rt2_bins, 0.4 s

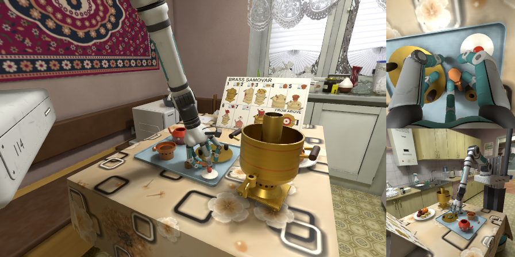R 581 203 778, 26 -18 -95, -80 52 -31, 52, tips 0 -34 147, 33 -11 146, 20 28 147, -20 28 146, -32 -10 147. Base. Camera 249 -301 1135, 45 82 -35, 87 -49 -3

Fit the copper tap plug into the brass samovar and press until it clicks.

0 125 130 127 128 127 112 174 128 127 129 129 127 129 129 129 129 126 130 129 126 127 129 128 128 128
